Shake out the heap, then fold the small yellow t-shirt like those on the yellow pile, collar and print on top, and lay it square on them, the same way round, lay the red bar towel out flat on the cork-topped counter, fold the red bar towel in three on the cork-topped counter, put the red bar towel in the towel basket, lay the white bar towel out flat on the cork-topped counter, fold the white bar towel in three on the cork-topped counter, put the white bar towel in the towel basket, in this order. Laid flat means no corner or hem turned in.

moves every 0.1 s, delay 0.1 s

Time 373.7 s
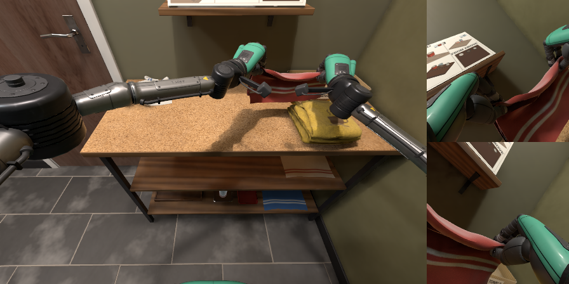C547 R588570392518562576514421560000t515538625i521552626m504553626r487547621l472549610e611569262 L541564392545563564464578449000t518463625i521449626m508452626r487453622l473451609e442541301 E500538

R508499505 L507500505501499500500
hold
hold
hold
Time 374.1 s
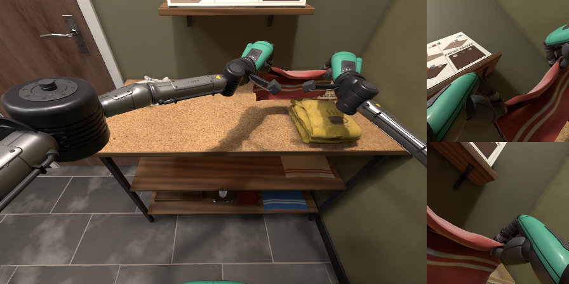C547 R592570395519562576515421560000t515538625i521552626m504553626r487547621l472549610e611569264 L546564394545562565465579449000t518463625i521449626m508452626r487453622l473451609e448543301 E500538

hold
hold
hold
hold
